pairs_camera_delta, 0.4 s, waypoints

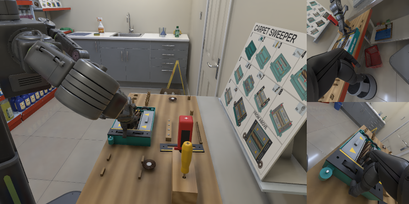R -113 131 844, -3 89 45, 10 -44 89, 32, tips 12 9 93, 14 70 93, 5 38 53, -9 36 48, -19 35 43. L -343 -55 1086, -2 90 44, -65 -34 68, 12, tips 13 -22 104, 13 -57 105, 5 -37 63, -8 -34 55, -18 -33 50. Base. Camera 548, 1 -90 -44

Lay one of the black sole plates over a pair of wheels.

R: position x=+1 y=-4 z=-2 rotation rx=-0.1 ry=+0.0 rz=+0.0 grip=+4 thumb thumb_x=+0 thumb_y=-2 thumb_z=+1 index index_x=-1 index_y=+5 index_z=+3 middle middle_x=+0 middle_y=-1 middle_z=+8 ring ring_x=+1 ring_y=-2 ring_z=+7 little little_x=+1 little_y=-2 little_z=+5 | L: position x=+0 y=+0 z=+0 rotation rx=+0.1 ry=-0.1 rz=-0.3 grip=-1 thumb thumb_x=+0 thumb_y=+0 thumb_z=+0 index index_x=+0 index_y=+0 index_z=+0 middle middle_x=+0 middle_y=+0 middle_z=+0 ring ring_x=+0 ring_y=+0 ring_z=+0 little little_x=+1 little_y=+0 little_z=-1 | base forward=+0 left=+0 turn_left=+0.0
